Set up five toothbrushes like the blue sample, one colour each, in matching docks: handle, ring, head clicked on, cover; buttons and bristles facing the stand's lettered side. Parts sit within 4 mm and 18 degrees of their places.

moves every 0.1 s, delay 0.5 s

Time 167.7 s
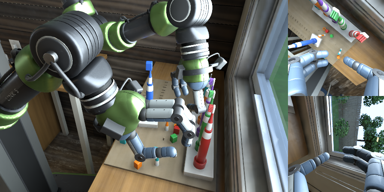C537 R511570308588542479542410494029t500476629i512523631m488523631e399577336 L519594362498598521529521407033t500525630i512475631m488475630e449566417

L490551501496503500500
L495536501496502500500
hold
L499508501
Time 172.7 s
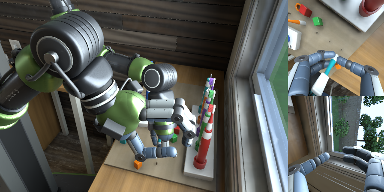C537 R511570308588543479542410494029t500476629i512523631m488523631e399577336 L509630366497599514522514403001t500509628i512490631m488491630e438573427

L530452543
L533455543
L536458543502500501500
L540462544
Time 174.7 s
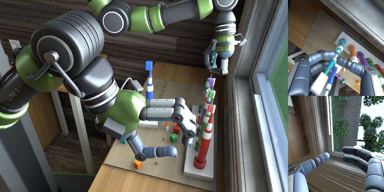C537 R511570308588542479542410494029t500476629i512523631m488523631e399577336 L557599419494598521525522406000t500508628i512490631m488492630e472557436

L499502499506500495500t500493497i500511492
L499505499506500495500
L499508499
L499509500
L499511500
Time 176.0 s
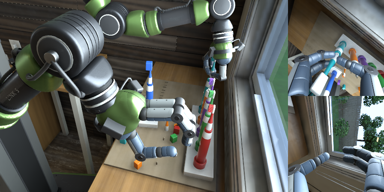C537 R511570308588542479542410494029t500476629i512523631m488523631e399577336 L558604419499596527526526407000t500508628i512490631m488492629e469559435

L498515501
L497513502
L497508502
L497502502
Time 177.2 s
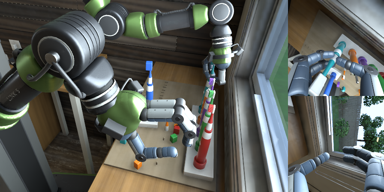C537 R512570308588543479542410494029t500476629i512523631m488523631e399577336 L558607419499596527526526407000t500507627i512489631m488492629e469560435

hold
L499502500m500506497
L498505500
hold
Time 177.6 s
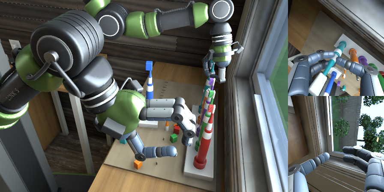C537 R511569308588542479542410494029t500476629i512523631m488523631e399577336 L557605419499596527526526407000t500507627i512489631m488493629e469560435

hold
hold
Ri500499500m500499500 Lt500495497i500508496m500504497
Rt500503499i500497499m500497499 Lt500498499i500503499m500502499
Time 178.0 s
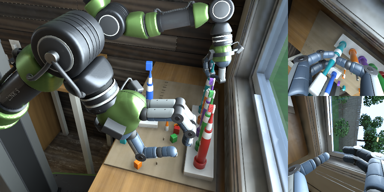C537 R511570308588543479542410494029t500476629i512523631m488523631e399577336 L558606419499596527526526407000t500507627i512489631m488493629e469560435

Rt500501500i500499500m500499500 Lt500501500i500499500m500499500
Rt500505498i500497499m500497499 Lt500502500i500498500m500498500
Rt500500501i500499500m500499500 Lt500503500i500496500m500496500
Lt500504500i500495500m500495500
Rt500498501i500501500m500501500 Lt500515501i500487499m500485501
Lt500515502i500485499m500482502
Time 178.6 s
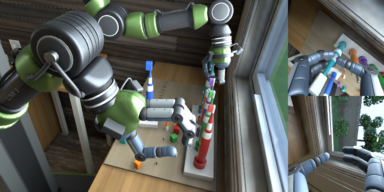C537 R511570308588543479542410494026t500478629i512521630m488521630e399577336 L557607419499596527526526407000t500508627i512488631m488492629e469560435

Li500490499
Li500497500m500495501
R499500502 L499498500i500502500
R499506508503501502500 L499489500m500502500
R500514517507503504500 L499479500
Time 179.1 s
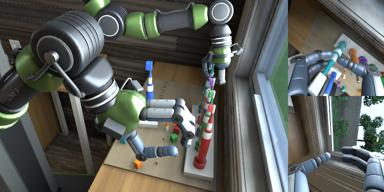C537 R511570308588543479542410494026t500478630i512521630m488521630e399577336 L557607419499596527526526407024t500520628i512477631m488480630e469560435

R500525529512505506500 L499470501
R500533539515507508500 L499466501
R499539547517507510500 L499464501
R498541551519508511500 L499464501
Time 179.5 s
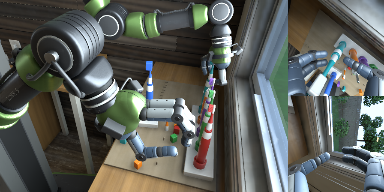C537 R511570308588543479543410494027t500478629i512521630m488521630e399577336 L557606419499596527526526407033t500525629i512475630m488475631e469560435

R497542553519508511500 L499469500
R496543553520508511500 L498474501500499498500
R497543552520508511500 L493478505501497495500
R498543552520508511500 L487478512501495490500
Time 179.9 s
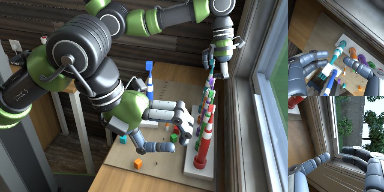C537 R511578317584551480547414480027t500478629i512521630m488521630e399577335 L557598419499596527526526407033t500525629i512475630m488475631e470559435

R499543552520508511500 L477476524502493487500
R501543552520508511500 L469474535502492485500
R502544552520508511500 L462474545502492485500
R504544551520508511500 L459476550502493486500
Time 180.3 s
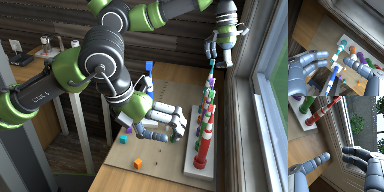C537 R511592334575564485554427459027t500478629i512521630m488521630e399577334 L557588419500596527527526407033t500525629i512475630m488475631e471558435

R506545550520508511500 L458478552501494488500
R508545548520508510500 L459480552501494489500
R510546546520508510500 L460481551501495490500
R512546544520508510500 L461481548502495491500
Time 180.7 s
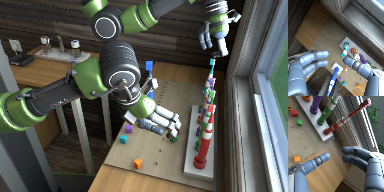C537 R511607351565575493557445439027t500478629i512521630m488521630e402578333 L551580427512595529537523410033t500525629i512475630m488475631e460565438

R515546539520508510500 L466483541502496493500
R516545534519507510500 L473486531501496495500
R516539524516506508500 L484491519501498497500
R514531515512505506500 L492496509
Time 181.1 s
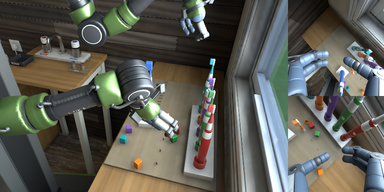C537 R513621367556583505556467424027t500478629i512521630m488521630e408578334 L538573444523592531546517413033t500525629i512475630m488475631e447572444

R509518507
R504509503
R500502501502500500500
R499500500
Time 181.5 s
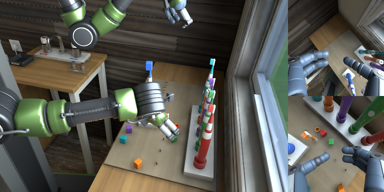C537 R517637381546587518551490415027t500478629i512521630m488521630e418577337 L528568456529590533551514415033t500525629i512475630m488475631e439574447

hold
hold
hold
hold
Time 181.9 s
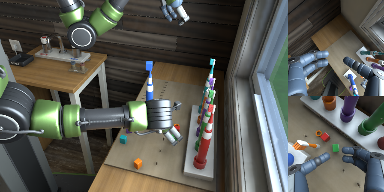C537 R520643384544587523549499413027t500478629i512521630m488521630e422577337 L527568458530590533552515416033t500525629i512475630m488475631e439574447

R500499500 L499499499
R500499500 L499499499
hold
hold
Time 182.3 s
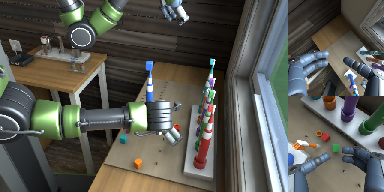C537 R520643384544587524549500413027t500478629i512521630m488521630e422576337 L527568458529589533552515416033t500525629i512475630m488475631e439574447

R501507502500501500500
R503513504
R505518506500502500500
R507518506
R507515505
R505512503
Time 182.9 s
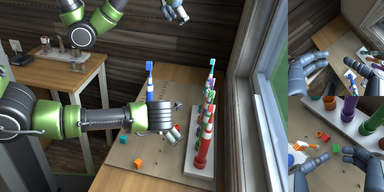C537 R521643384544587524549500413027t500478629i512521630m488521630e422576337 L527568458529589534552515416033t500525629i512475630m488475631e439574447

R503507501
R501503500
hold
Rm500500501
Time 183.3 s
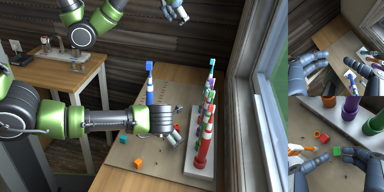C537 R523649386544587524547500412027t500478629i512521630m488521630e426576338 L527568458529589534552515416033t500525629i512475630m488475631e439574447

hold
hold
Rt500505500i500495500m500496501
hold
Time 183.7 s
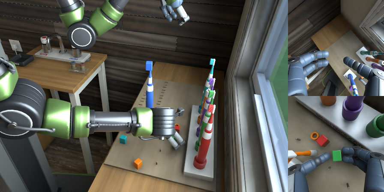C537 R524651386544587523547500412026t500478629i512521630m488521630e427575339 L527568458530589534552515416033t500525629i512475630m488475631e439574447

Rt500505500m500496501
Rt500505500i500495500m500495500
Rt500505500i500495500m500495500
Rt500503500m500495500
Rt500501499i500499500m500499500
Rt500503497i500498498m500498499
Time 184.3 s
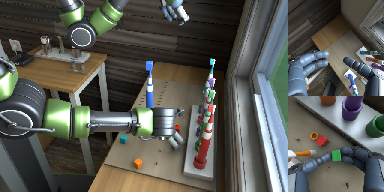C537 R524651386544587523547500412019t500482629i512517630m488519630e428575339 L527568458529589534552515416033t500525629i512475630m488475631e439574447

Rt500506496i500497497m500497498
hold
R499495500i500496498m500496498
R499486500m500496499
R500471499500500499500t500503498
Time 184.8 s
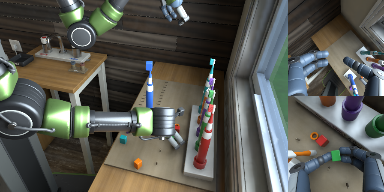C537 R524651386544587523547500412015t500484630i512515631m488517631e428575339 L527568458529589534552515416033t500525629i512475630m488475631e439574447

R502455496499501499500t500503499i500497499m500497499
R505442494499503498500
R507433492498505498500
R507429492497508497500
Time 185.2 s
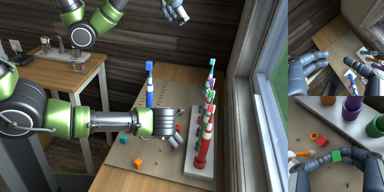C537 R524651386544587523547500412014t500485629i512515630m488517630e427575339 L527568458529590534552515416033t500525629i512475630m488475631e439574447

R508427493496510496500t500504498i500496499
R508426494496512494500t500505498m500496499
R509426494495514493500
R511427494494517492500i500496498
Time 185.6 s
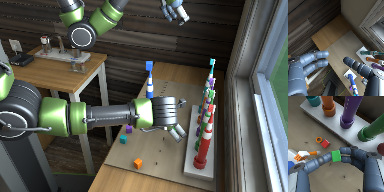C537 R525637385545586522546499411014t500485629i512515630m488517630e424576338 L527568458529589533552515416033t500525629i512475630m488475631e439574447

R514429493493519492500m500496498
R518435491493521491500t500503499i500497499m500497499
R522444488493522490500
R525458486492522490500
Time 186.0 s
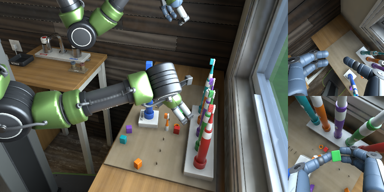C537 R528613382551585513536493407014t500485629i512515630m488517630e422576338 L527568458529590534552515416033t500525629i512475630m488475631e439574447

R526471484492522490500
R522485485493520491500
R516495489494516492500
R509501493496511494500
